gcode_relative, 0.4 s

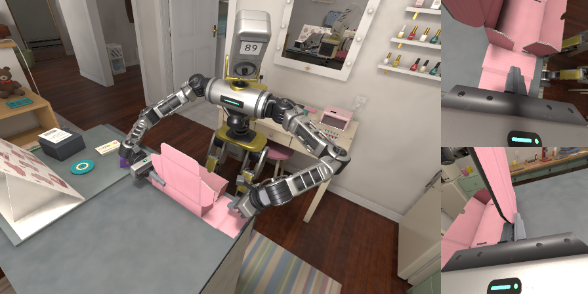R 525 -46 60, 9 96 -25, 100 -9 1, 3. L 475 216 53, -3 -64 -76, -100 5 0, 0. Base. Camera 941 389 670, -71 -37 -60, -50 86 7

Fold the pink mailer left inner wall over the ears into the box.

T1 G91 G1 X-0.2 Y-1.2 Z6.7 A1.0 B0.0 C0.1 S0.4
T2 G91 G1 X-18.5 Y46.9 Z0.1 A4.1 B0.4 C-0.5 S52.5
